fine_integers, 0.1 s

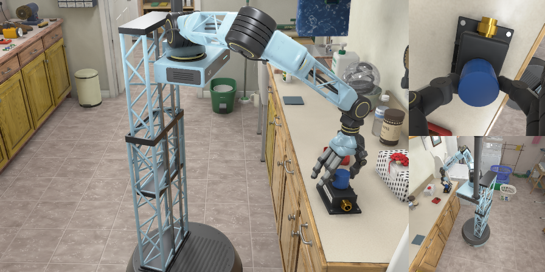R 709 -140 114, 0 0 -100, -85 -53 0, 48, tips 0 -35 174, 30 103 174, 0 37 177, -30 95 176. Base. Camera 677 -1508 962, -30 83 -47, 94 33 -2
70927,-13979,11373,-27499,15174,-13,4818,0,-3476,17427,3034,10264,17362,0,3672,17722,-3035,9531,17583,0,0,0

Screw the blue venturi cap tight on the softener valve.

70915,-13879,10364,-27027,15859,69,3330,0,-878,16599,3034,10816,16983,0,-982,15882,-3034,9493,17600,-5,0,2
